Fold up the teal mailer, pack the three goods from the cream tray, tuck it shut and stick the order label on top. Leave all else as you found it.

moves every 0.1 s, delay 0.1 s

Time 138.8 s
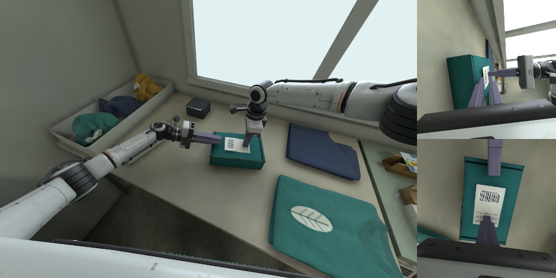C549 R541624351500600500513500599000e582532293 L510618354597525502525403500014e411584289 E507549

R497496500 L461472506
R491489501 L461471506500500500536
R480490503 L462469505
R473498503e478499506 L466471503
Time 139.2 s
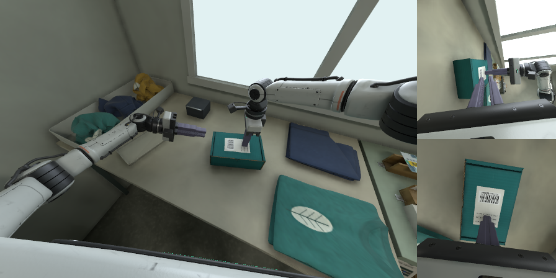C549 R539622350500600500513500599000e581531293 L493607356597525502525403501014e399578287 E507549

R481509502 L480482502
R494516501 L494494501
R501513500
hold
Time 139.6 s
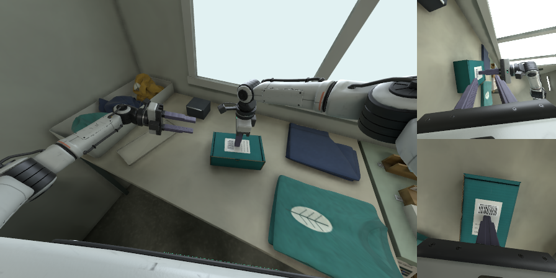C549 R532625351501600500513500599000e575533295 L484600357597525502525403501050e394573286 E507549

R501507500
R501506500 L500502501
R497497501
R492490501
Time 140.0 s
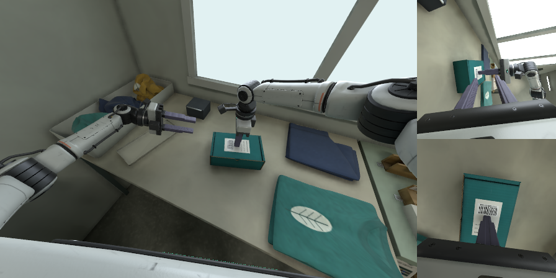C549 R531625352500600500513500599000e575534295 L484600358597525502525403500050e394574286 E507549

R480489503
R473497503
R480510502
R493516501
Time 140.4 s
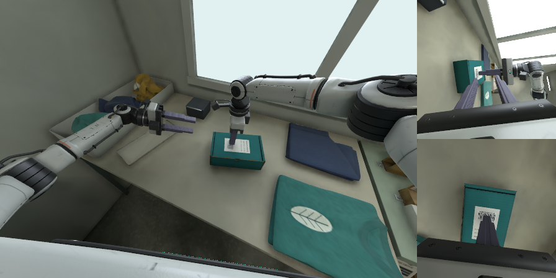C549 R524622352500600500513500599000e569534296 L484600358597525502525403501050e394574286 E507549

R500512500
hold
hold
hold
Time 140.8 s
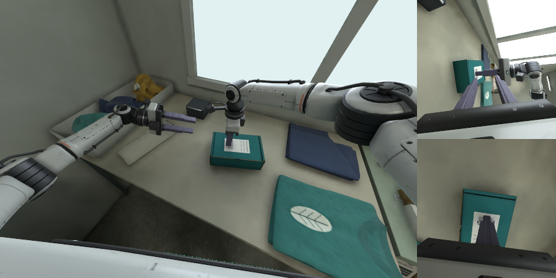C549 R522625353500600500513499599000e566536297 L484600358597525502525403500050e394574286 E507549

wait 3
L500501502
L500502502
hold
L500501501
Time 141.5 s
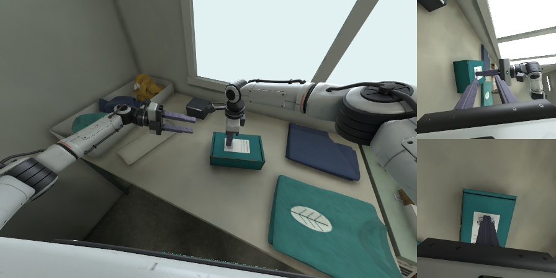C549 R522625353500600500513500599000e567536297 L484600358597525502525403500050e394574286 E507549

hold
hold
R506489498e507488499 Le499500500
R512472496500500500540e516475497
R523464494500500500540
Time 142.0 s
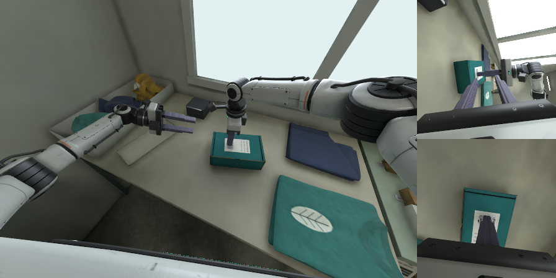C549 R523623352500600500513500599000e568534296 L484600358597525502525403501050e394574286 E507549

R532468490500500500540
R539474488500500500540
R543477486499500500540
R544477486499500500532e538484481
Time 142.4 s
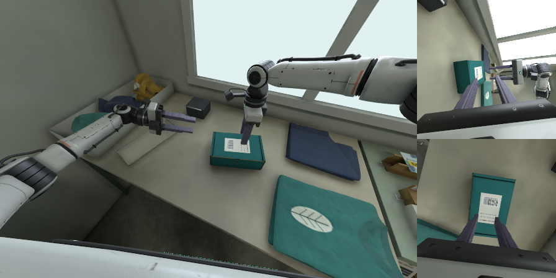C549 R538608348500600501513499599058e582523292 L484600358597525502525403501050e394573286 E507549

R544477486e535483479
R543478486e533487478
R540481487e529491479
R525488492
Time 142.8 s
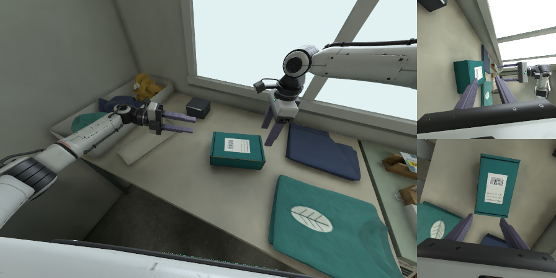C549 R557598341500600501513499599080e598517283 L484599358597525502525403501050e394573286 E507549

hold
hold
hold
hold
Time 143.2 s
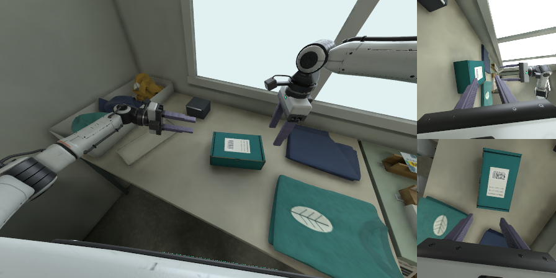C549 R561596340500600500513500599080e603515279 L484600358597525502525403501050e394573286 E507549

hold
hold
hold
hold
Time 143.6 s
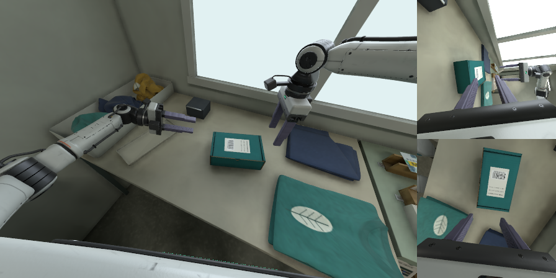C549 R561596340500600500513500599080e603515279 L484600358597525502525403501050e394573286 E507549

hold
hold
hold
hold
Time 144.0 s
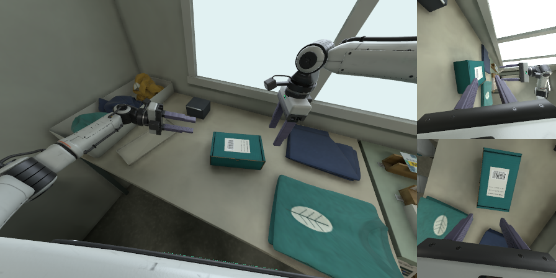C549 R561596340500600500513500599080e603515279 L484600358597525502525403501050e394573286 E507549

done
